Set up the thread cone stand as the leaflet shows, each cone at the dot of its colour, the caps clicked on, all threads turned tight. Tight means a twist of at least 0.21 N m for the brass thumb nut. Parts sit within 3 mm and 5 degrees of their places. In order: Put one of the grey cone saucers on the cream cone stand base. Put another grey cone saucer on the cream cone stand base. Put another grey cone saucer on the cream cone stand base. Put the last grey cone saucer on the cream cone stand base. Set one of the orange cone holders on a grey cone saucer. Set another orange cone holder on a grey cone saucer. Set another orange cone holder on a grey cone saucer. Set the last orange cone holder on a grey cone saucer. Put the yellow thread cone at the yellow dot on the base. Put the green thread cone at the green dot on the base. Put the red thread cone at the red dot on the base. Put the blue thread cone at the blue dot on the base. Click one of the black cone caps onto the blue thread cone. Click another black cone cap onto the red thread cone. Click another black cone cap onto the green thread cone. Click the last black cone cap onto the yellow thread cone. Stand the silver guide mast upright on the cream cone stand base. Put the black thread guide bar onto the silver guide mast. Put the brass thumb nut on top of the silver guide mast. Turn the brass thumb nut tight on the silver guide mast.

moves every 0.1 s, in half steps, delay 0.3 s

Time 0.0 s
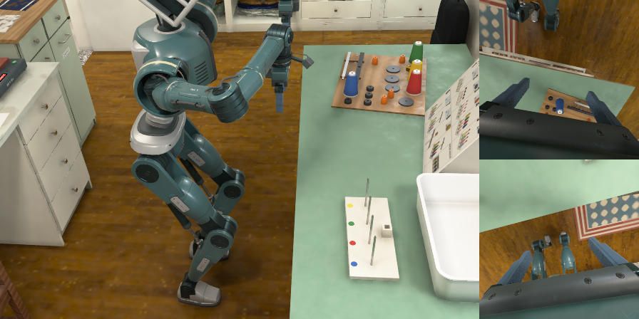C539 R513722595499600500488500401110e478679530 L524713695501600500511500599110e474658752

hold
B500500498
B500501492
B501502483
B501503473
B501504465
B501505457
B502505450
B502506443
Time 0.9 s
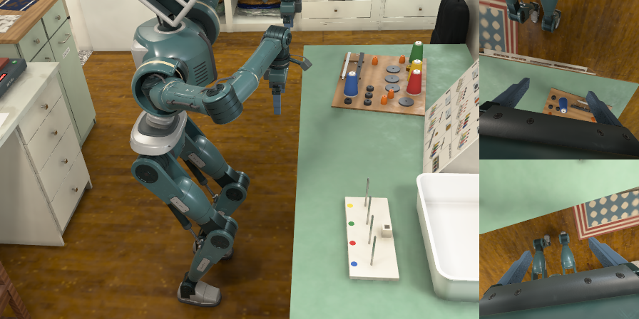C539 R511722592499600500484500401110e473679529 L526713691501600500516500599110e479658750

B502507437
B503508431
B503508426
B503508422
B503508418
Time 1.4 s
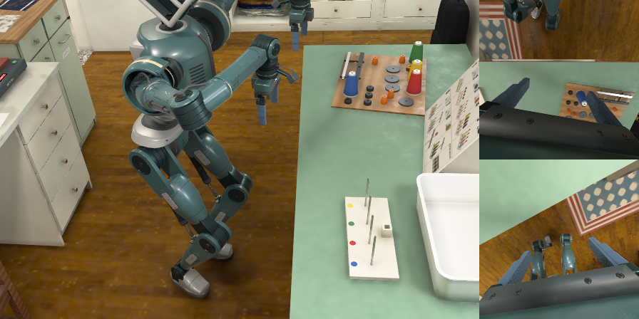C539 R501722578499600500465500406110e452679523 L535713673501600500534500594110e500658740

B503509417
B503509416
B503509415
B504509415
B503509416
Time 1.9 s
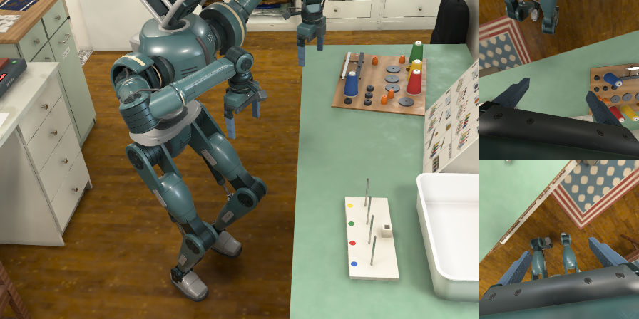C539 R482722562499600501440500420110e419679523 L541713643501600500560500580110e527658717

B503509420
B503508422
B503508427
B503507431
B502507437
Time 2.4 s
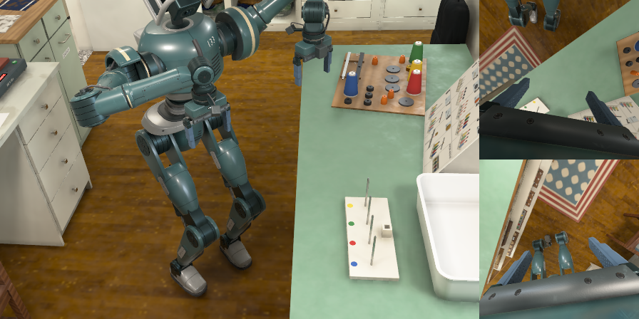C539 R457722551499600501419500442110e386679533 L538713610501600500581500558110e547658685

B502506444
B501506450
B501505458
B501503466
B501502474
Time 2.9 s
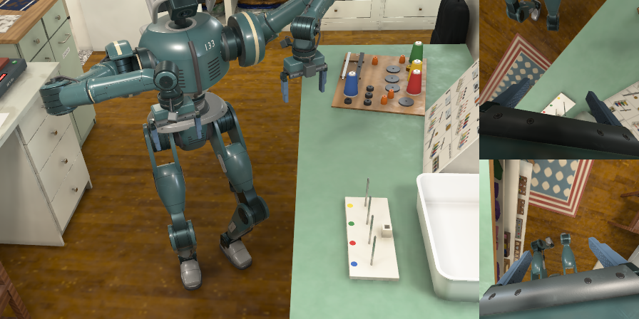C539 R436722548500600501407500464110e363679548 L529713586501600499593500537110e556658657

B501502482
B501501491
hold
hold
hold
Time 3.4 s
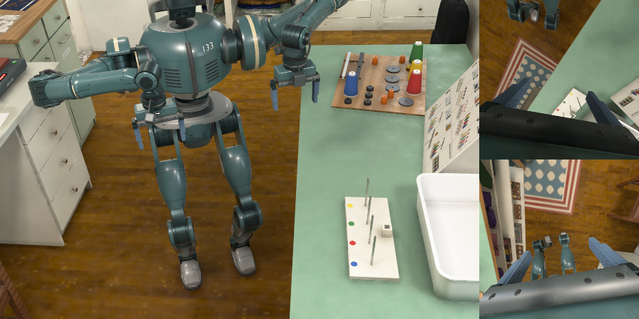C539 R426722548500600501403500475110e353679558 L522713575501600499597500526110e557658643

hold
R500502500 L500502500
R500512500e500512500 L500512500e500512500
R500528500e500530500 L500528500e500530500
R500544500e500544500 L500544500e500544500
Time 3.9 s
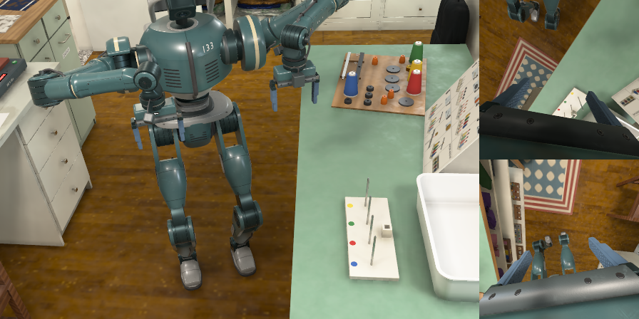C539 R425722548500600501403500475110e352679558 L522713575500600499597500525110e557658642

R500554500e500550500 L500552500e501548498
R500554500e498550499 L500554500e501546498
R500548500e500546500 L500548500e500544500
R500542500e500542500 L500542500e500544500
R500534500e502538501 L500534500e499542502
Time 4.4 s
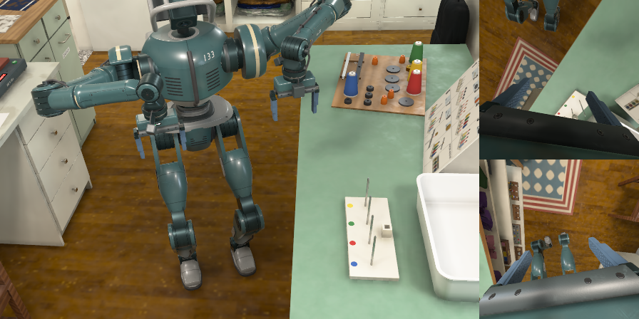C539 R425733549500600501403500475110e352687558 L522723575500600499597500525110e558665642

R500518500e502526501 L500518500e497528501
L500504500
hold
hold
hold
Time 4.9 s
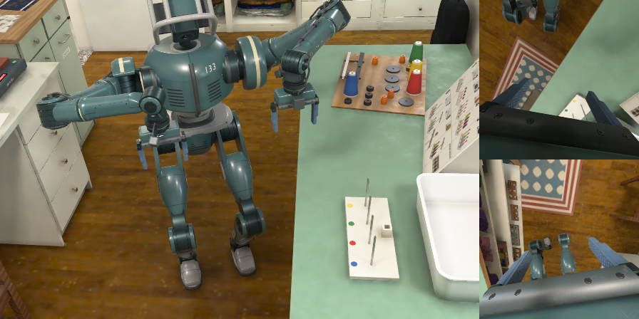C539 R425741548499600501403500475110e352697558 L522732575500600499597500525110e557676642

hold
L501502498
L504502495498502499500
L509502488492504497500
L513502481489508494500e498494506
L518502475486512493500e493488506
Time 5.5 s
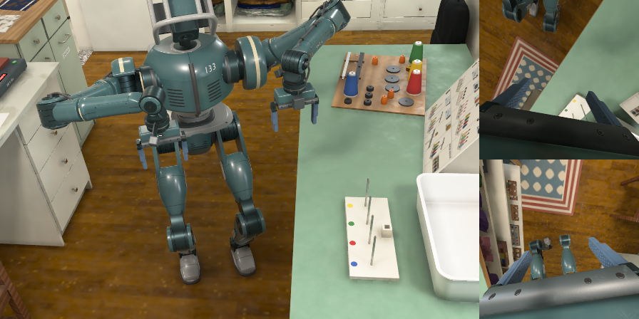C539 R425741549500600501403500475110e352697558 L522732575500600499597500525110e557676642

L525500467481514489500e494488511
L532498460478518485500e495490513
L536494454475522482500e495490513
L543490447472528479500e494488517
L548484445469532474500e492486521
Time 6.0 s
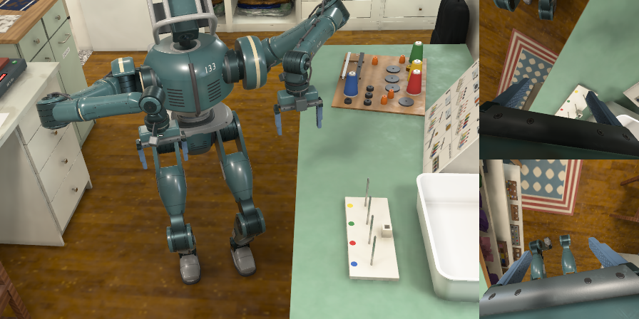C539 R425741548500600501403500475110e352697558 L526732569506599488598497517110e557675643

L552476445467536469500e492486523
L552468445467540462500e491486524
L554460445467546456500e490484528
L553452449469550450500e489484530
L551444455469554444500e488484532
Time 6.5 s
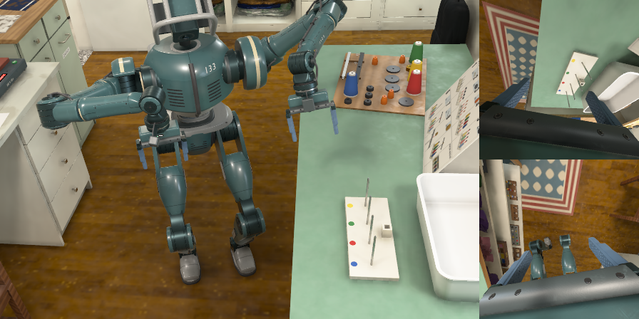C539 R425741548500600501403500475110e352697558 L538729556519590460597477495110e555671647

L544440461472556437500e487484536
L536438471476560432500e484486537
L526438482481562425500e486488539
L515442493485564420500e485488541
L504450506487566414500e483490545
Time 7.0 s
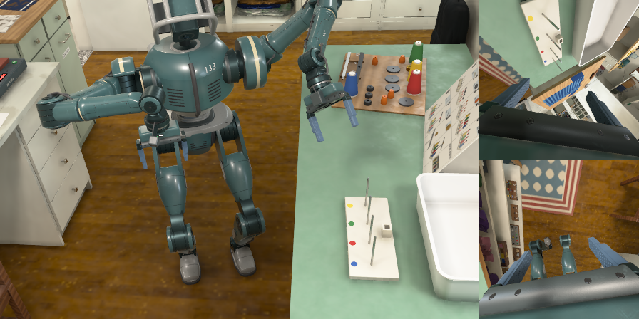C539 R425741548500600501403500475110e352697558 L551715543529562427565432467110e552667655

L495462519490568411500
L486474533494568412500
L483486547496568411500
L484494562497566414500
L491498576499562416500
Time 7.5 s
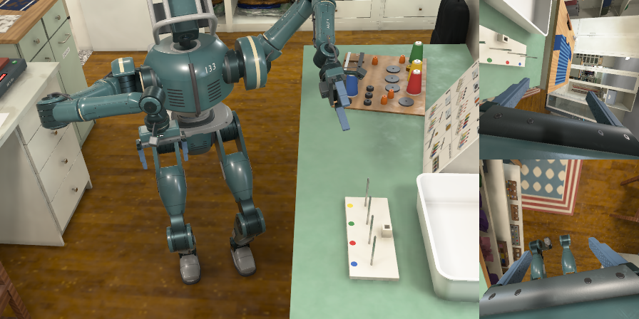C539 R425741548500600501403500475110e352698558 L554702542513534407478409464110e548665667

L506498588503558422500e478506560
L527494595508548433500e478510560
L549490603512534443500e475516561
L571486609516520450500e476520559
L590482616521506459500e477522558
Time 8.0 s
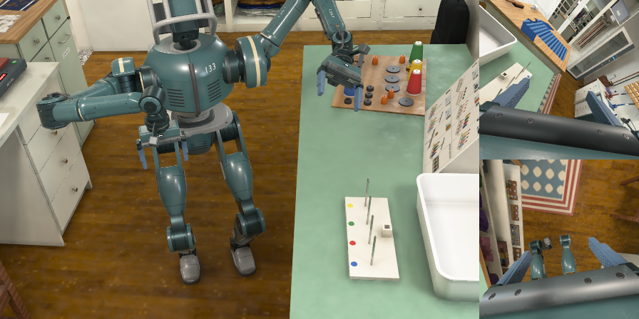C539 R425741548500600501403500475110e352697558 L553700560484534407410456500110e542665682

L607480627525492467500e477526556
L617480641527478474500e477530556
L620482655529466479500e478534554
L618488667529458485500e480538550
L613496680527452491500e481542546
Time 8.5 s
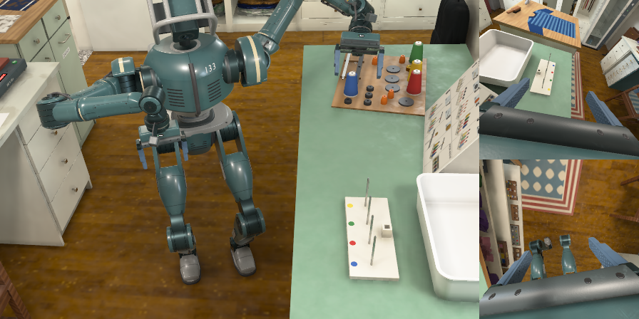C539 R425741548500600501403500475110e352697558 L572696590489555417401496510110e536671698

L602506687524446498500e482544543
L589516692522442504500e486546539
L572528688519442507500e487546536
L557538683516442510500e488550534
L544546671514442514500e490550528
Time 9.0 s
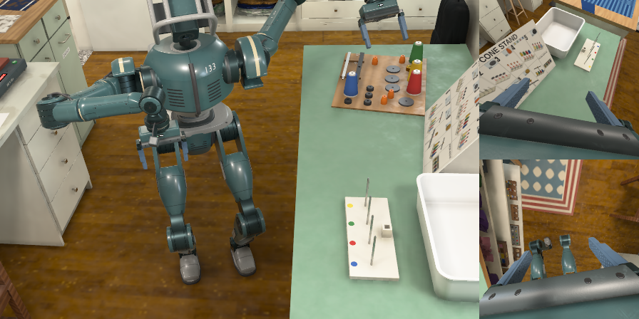C539 R425741548500600501403500475110e352698558 L601695635524573436404509474110e531682711

L532550657512444515500e492546523
L520556642509448516500e495548519
L512560630507452515500e496550518
L507560613505456515500e500546513
L502558599503460514500e498542510
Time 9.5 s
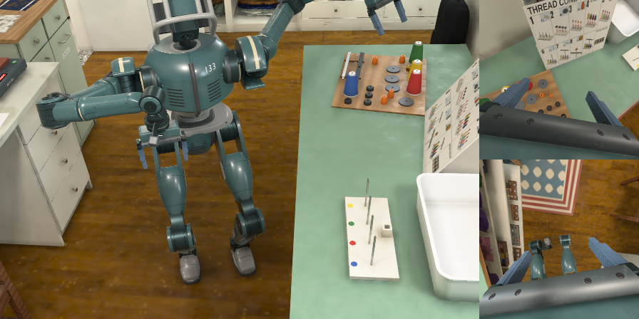C539 R425741549500600501403500475110e352697558 L615706682541584464427506432110e529695719

L498554580504466512500e502536507
L494552568504470512500e500532506
L493544555502476511500e499530504
L492538544503480510500e501524503
L495530532502484507500e499516502
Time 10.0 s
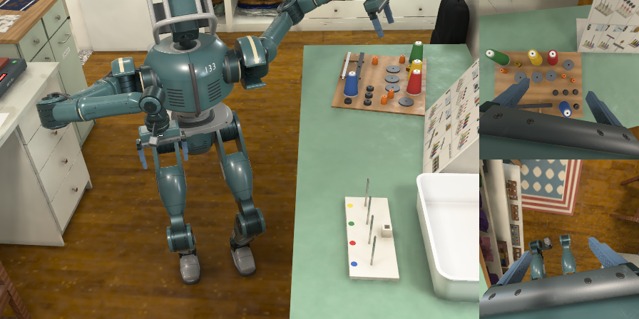C539 R425741548500600501403500475110e352697558 L616723711539591483457501410110e528707723

L496520522502488505500e502510501
L497510514e502506501
hold
hold
L500500500
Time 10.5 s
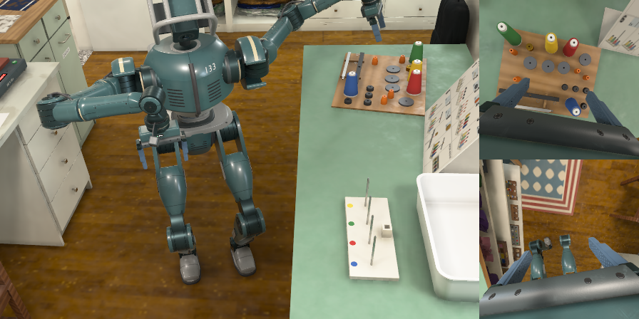C539 R425741548500600501403500475110e352697558 L614732722533594490473500404110e528713723

hold
L502502501500498500464
L508510507501494498500
L515520516499488497500
L526540527499478496500
L538560535501470492500
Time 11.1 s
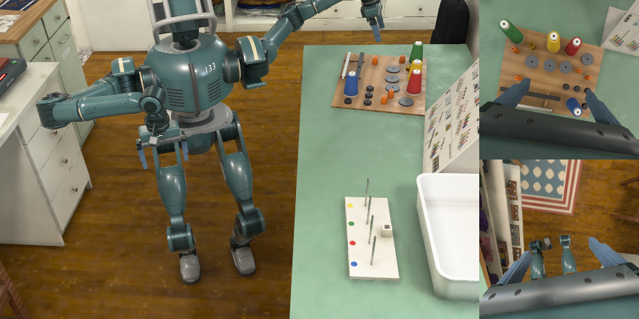C539 R425741548500600501403500475110e352697558 L614733722533594491474500403103e528713724

L542568541502466490500
L542568543501466492500
L541570545501466492500e517536489
L541570545502466490500
L542570543502464490500
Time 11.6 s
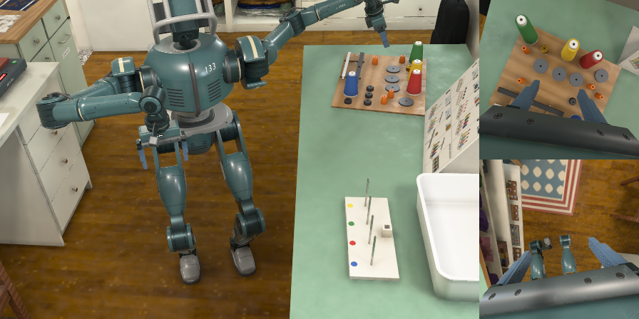C539 R425741548500600501403500475110e352697558 L623746731540592500498501400074e530718723

L542568543502464490500
L540566542502466490500
L538566542501468492500
L529558532502476494500
L517546517501486496500
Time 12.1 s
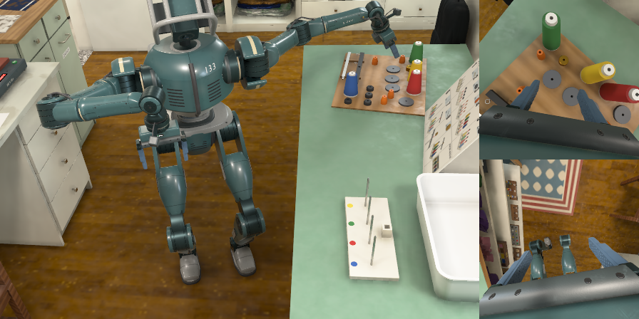C539 R425741548500600501403500475110e352697558 L633765743544588514529501404074e536726719

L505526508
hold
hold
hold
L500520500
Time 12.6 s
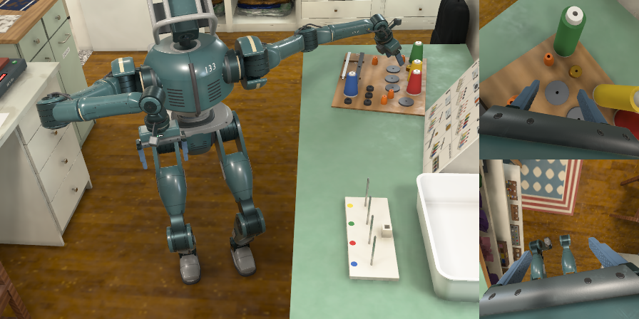C539 R425741548500600501403500475110e352697558 L638777748545587521543500410074e542731714

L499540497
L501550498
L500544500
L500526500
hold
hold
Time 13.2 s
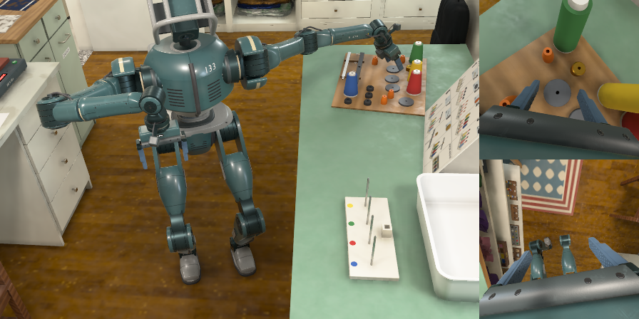C539 R425741548500600501403500475110e352697558 L638784748545587521543500410074e542734713

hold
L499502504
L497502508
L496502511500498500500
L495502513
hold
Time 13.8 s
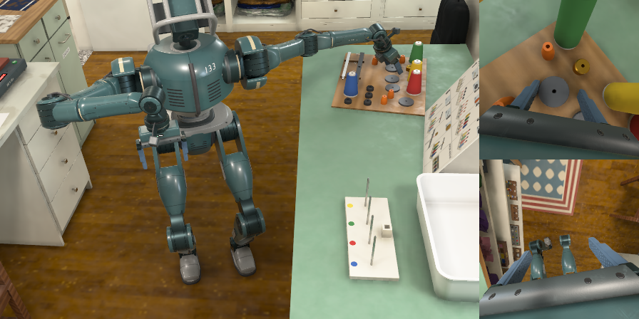C539 R425741548500600501403500475110e352697558 L638787748545587521543500410074e543735713

hold
hold
hold
L501502503500500500460
L501502503500500500460
L502502501500500500460
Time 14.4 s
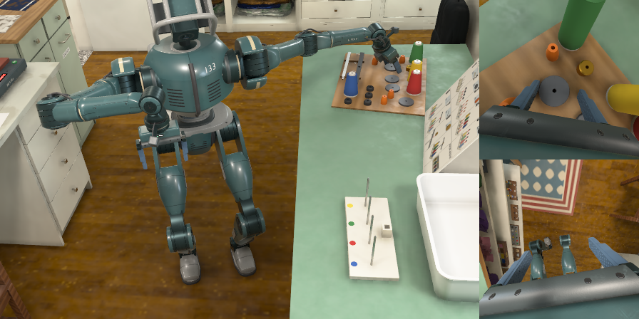C539 R425741548500600501403500475110e352697558 L637787750545587521544499410074e542735713

L503502499500500500460
L501502498500500500460
L501502498500500500490
L501490498500500500490e498506499
L499470496500500500490e495492507
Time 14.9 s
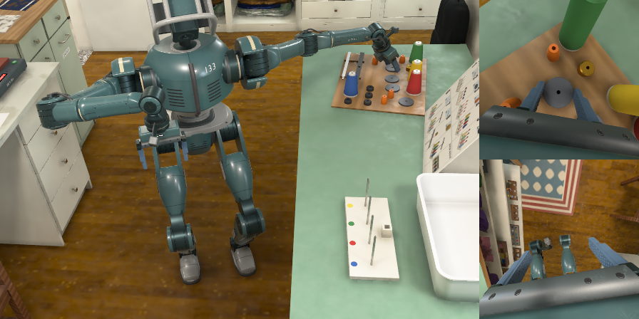C539 R425741548500600501403500475110e352697558 L637787750545587521544499410056e543735713

L493456472500502500500e478488520
L480458437500504500500
L472470409500506500500
L468482397499508502500
L469486393499508502500e470506517
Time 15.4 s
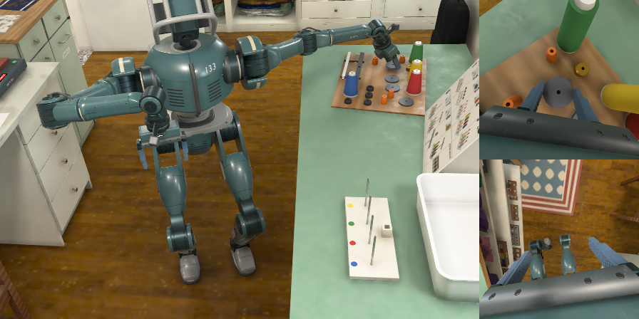C539 R425741548500600501403500475110e352697558 L637782748545587521543500410055e541734715

L468488390499508502500
L468488390499508502500
L469488393499508502500
L470486391497508501500e503500499
L469486393498508499500e508504495
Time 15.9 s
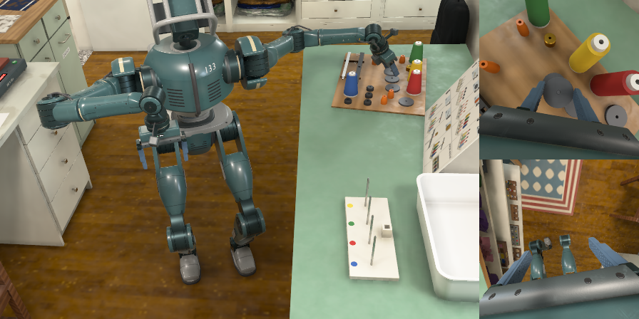C539 R425741549499600501403500475110e352697558 L630775722547586519538500407055e530734721

L469486393500508500500e514502492
L471488393500508500500e521498489
L470486391499508502500e529496485
L468486395499508502500e535496479
L469486393500508500500
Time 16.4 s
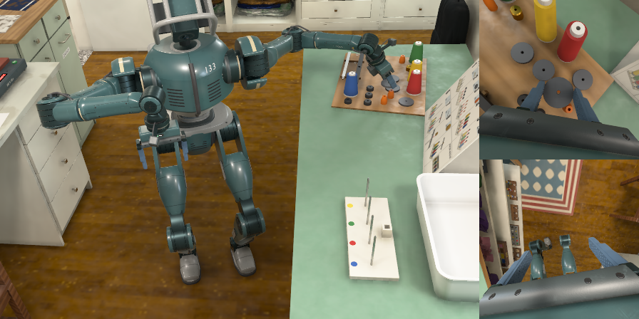C539 R425741548500600501403500475110e352697558 L622772694548586516531500405055e531734721

L470486395500508500500
L470486395500508500500
L470486395499508502500e551494459
L470486395499508502500e554496452
L470486395500506500500e556490446
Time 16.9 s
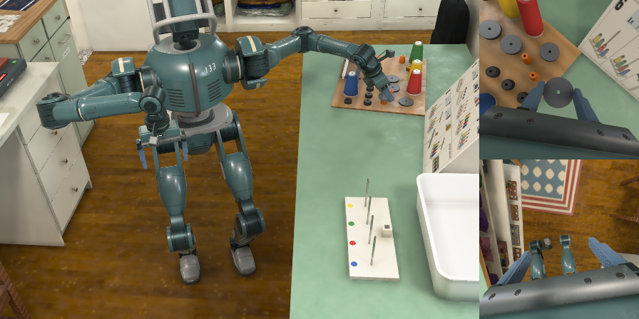C539 R425741548500600501403500475110e352697558 L614768665549586512525500403055e540732715

L470486395500506500500e557484438
L469486393500508500500e557478431
L469486393500508500500e554474428
L470486395500508500500e550476422
L471484393500508500500e545478412
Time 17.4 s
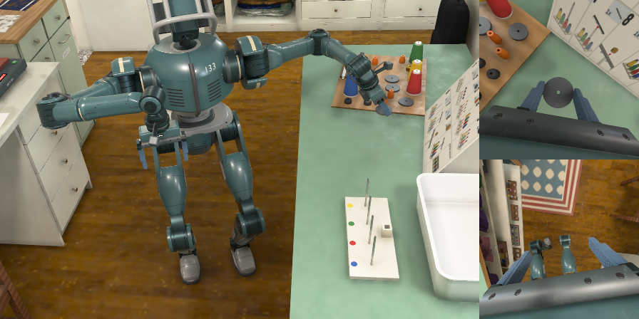C539 R425741549500600501403500475110e352697558 L606764638549587509518500402055e554729702

L471484393500508500500
L471484393498508499500
L468488395500508500500
L470486395500508500500
L470486395500508500500
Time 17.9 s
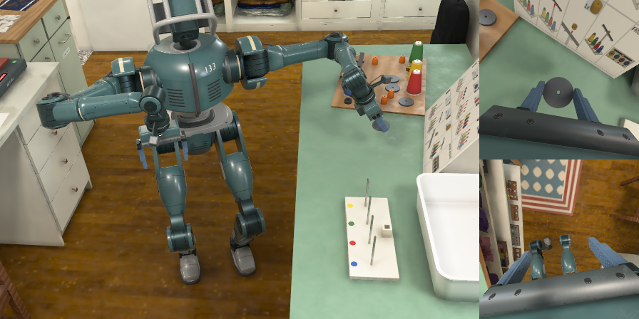C539 R425741548500600501403500475110e352697558 L598760609550586506511500401055e567722680

L469486393498508499500
L471486393498508499500
L471484393500508500500
L470484395500508500500e483476402
L469484393498508499500e474474401
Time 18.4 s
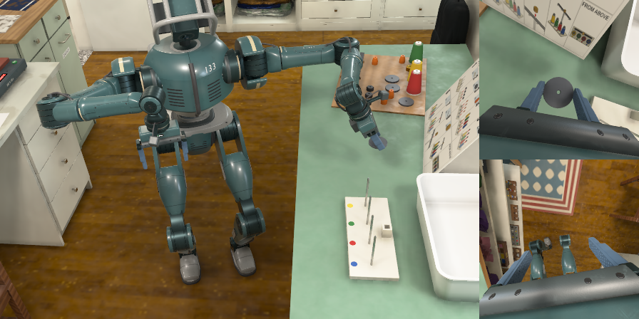C539 R425741548499600501403500475110e352697558 L590757581550587502504500400055e572715654

L471484393498508499500
L469486393500508500500
L471486393498508499500
L471486393498508499500
L469484393498508499500
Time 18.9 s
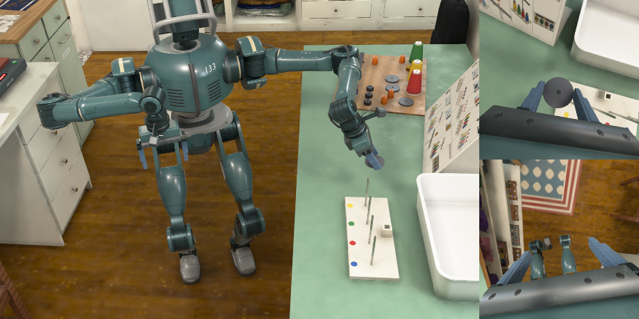C539 R425741549499600501403500475110e352698558 L582753553550587499497500400055e566709627

L474492409498506499500
L482502434498504499500
L492508465
L497504486501502498500
hold
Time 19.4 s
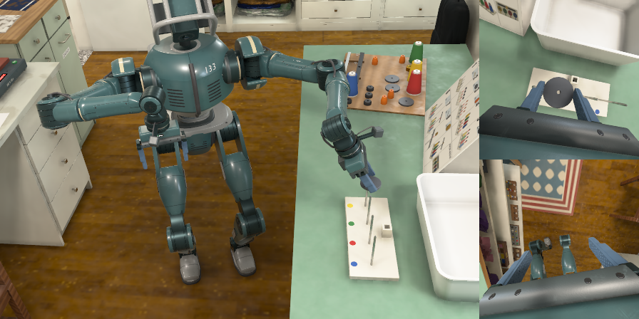C539 R425741548500600501403500475110e352697558 L574750526549587496491500400055e551707603

hold
hold
L505508504
L507516505
L508522507
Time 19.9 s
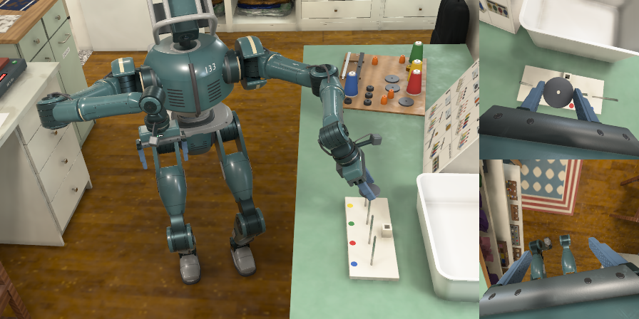C539 R425741548500600501403500475110e352697558 L573751521550586495490500401055e547708598

L506520507
L504518506
L502518501
L500532500
L500548500
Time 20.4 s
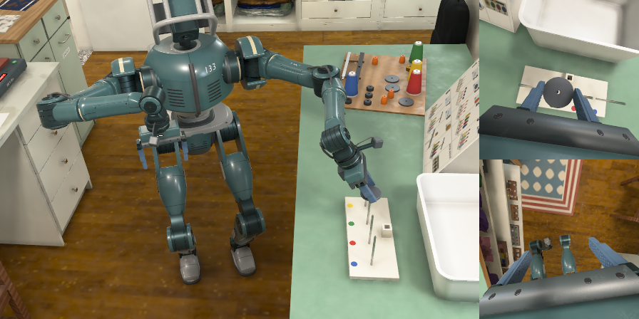C539 R425741548500600501403500475110e352698558 L575755522550586495490500400055e549709600

L500568500
L500580500499500502500
L500588500
L500584500
L498568499
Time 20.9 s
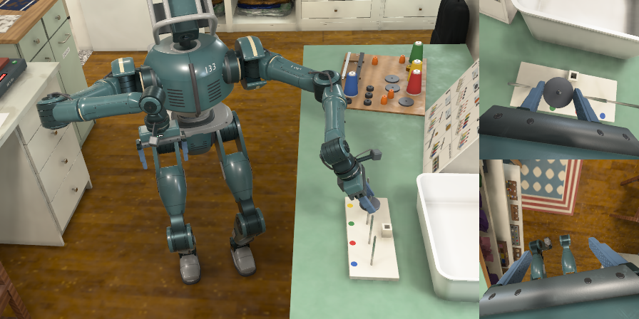C539 R425741548500600501403500475110e352698558 L575767523550586495490500400055e549714600

L498548499
L500524500
L500508500
hold
hold
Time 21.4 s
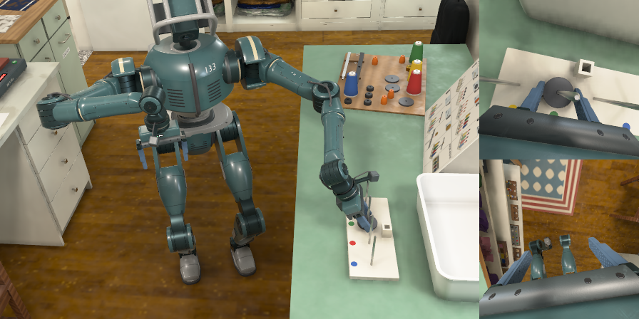C539 R425741548500600501403500475110e352697558 L575785523550587495490500400055e548723599

L500502500500500500510
L500502500500500500509
hold
hold
L496492501
L484472503
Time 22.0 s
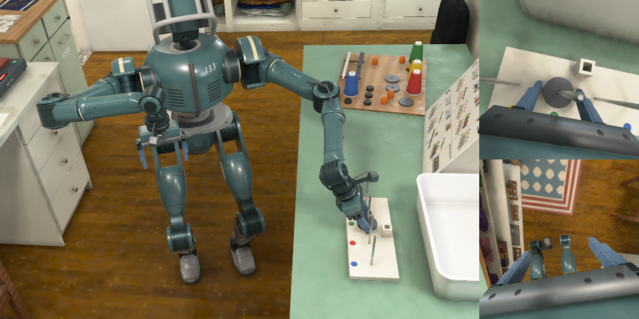C539 R425741549500600501403500475110e352698558 L575785523550587494490499400064e549723599

L482440502
L489410500e504452506
L497394501
L501388504
L509400522
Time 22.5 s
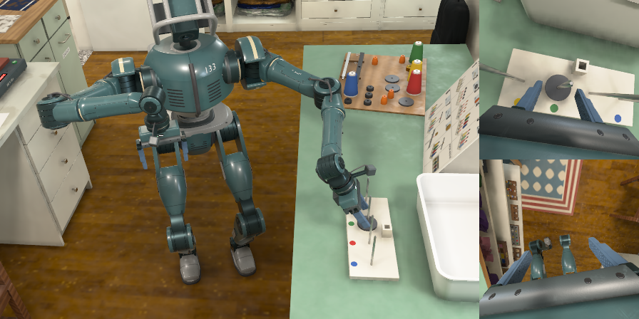C539 R425741548500600501403500475110e352698558 L572776523550587494490499400064e549721600

L521416546502502501500
L531446573
L537480590500502500500
L541506598500502500500
L543516603
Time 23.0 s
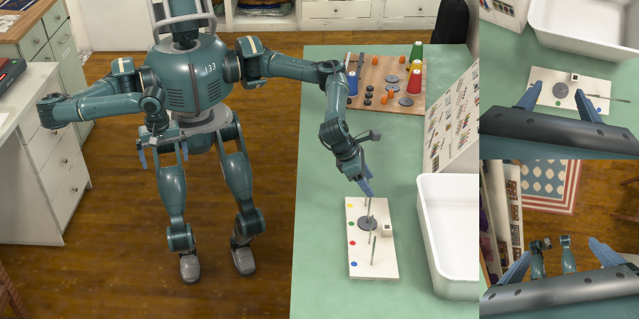C539 R425741548500600501403500475110e352697558 L575751529549587494489500401064e553708605

L541518602502502501500
L541518602
L542518601500504500500
L542518601
L542518601502502501500
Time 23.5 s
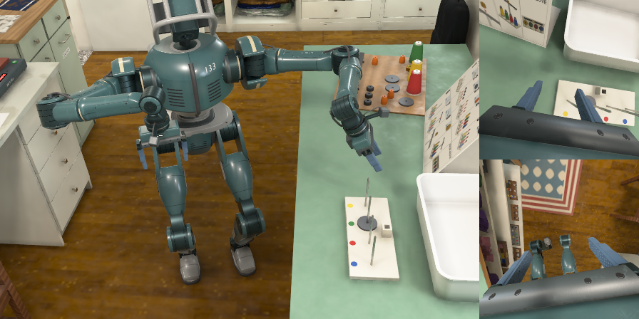C539 R425741548500600501403500475110e352697558 L585752556549587493487500401064e567710631

L542518601502502501500
L541518598
L542518601500502500500
L542516601500504500500
L542516601e469534595
